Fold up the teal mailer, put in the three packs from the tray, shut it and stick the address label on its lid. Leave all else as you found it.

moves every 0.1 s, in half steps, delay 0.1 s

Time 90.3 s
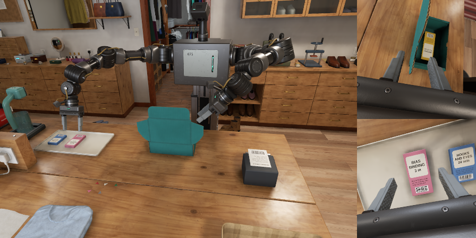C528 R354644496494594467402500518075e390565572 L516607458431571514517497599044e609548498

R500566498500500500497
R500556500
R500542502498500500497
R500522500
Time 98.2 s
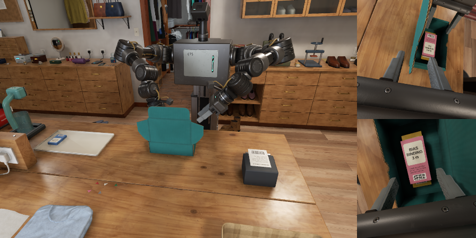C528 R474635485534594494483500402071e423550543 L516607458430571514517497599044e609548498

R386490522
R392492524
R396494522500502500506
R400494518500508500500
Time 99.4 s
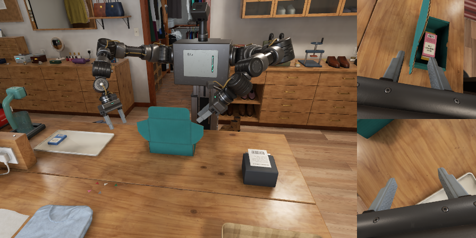C528 R413634493532590470443494418077e390553575 L516607458431571514517497599044e609548498

R408500504492540494500
R410502504490538494500
R410502504490538496500
R410502506492540496500
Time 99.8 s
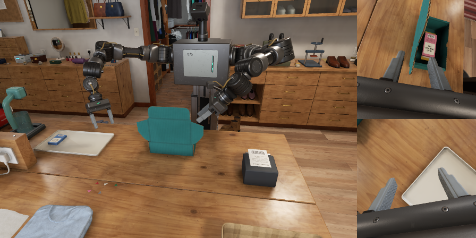C528 R395634494526586457422492438077e384557586 L516607458431571514517497599044e609548498

R408500506492540494500
R408500506490538494500
R408500506490538494500
R408500506490540494500
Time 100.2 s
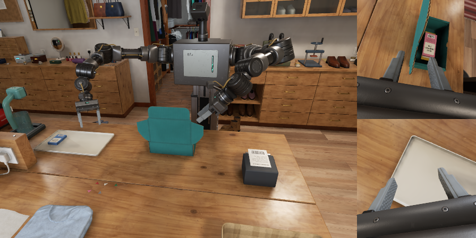C528 R376634496516582446408493462077e380562593 L516607458431571514517497599044e609548498

R406500506492540494500
R404502506492538496500
R402502508492538496500
R398504510490540494500
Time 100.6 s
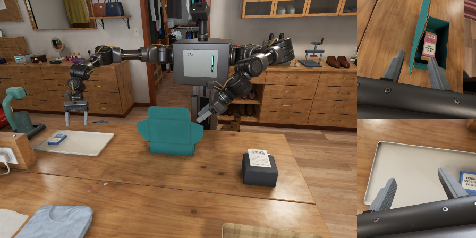C528 R356634497504579438401495488077e379565597 L516607458431571514517497599044e609548498

R396506510490538494500
R400510510492532496500
R408514508494526498500
R422516507496518498500
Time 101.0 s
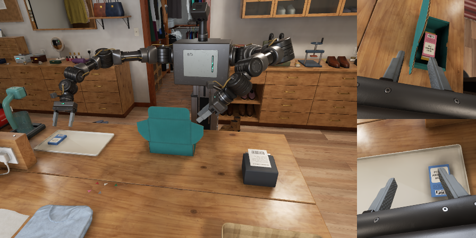C528 R336636500492575435401499512077e379570595 L516607458431571514517497599044e609548498

R434514507498514500500
R462508505498508500500
R486502502
R498498500
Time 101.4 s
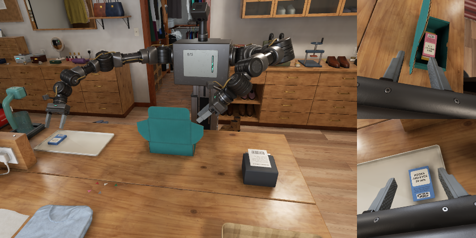C528 R327638501488574434402500518077e381573591 L516607458431571514517497599044e609548498

hold
hold
R502528500500500500497
R500556500
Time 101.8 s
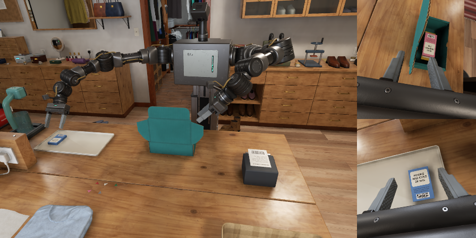C528 R327640501488574434402500518077e381574591 L516607458431571514517497599044e609548498

R500570500
R500566500500500500497
R500554500
R502542500500498502497
